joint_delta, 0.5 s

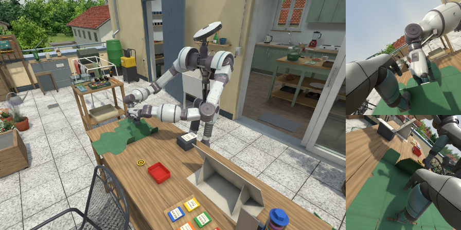R joints 31 41 -24 93 72 -71 -52, 647 -280 34, 8 -3 -100, 37 93 0, 50, tips 21 10 153, 22 106 155, 9 54 92. L joints 64 17 -68 78 93 -38 -42, 712 -217 144, 9 -43 -90, -19 88 -44, 37, tips 24 -18 142, 23 -96 142, 8 -54 93. Torso joints 566. Base. Camera 1408 970 934, -62 -62 -49, -70 72 -2

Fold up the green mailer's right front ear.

R396578582542616509445502t500499500i499502500m500501501 L606501429552419389654528t499519512i499479513m500500501 T501 B500500500
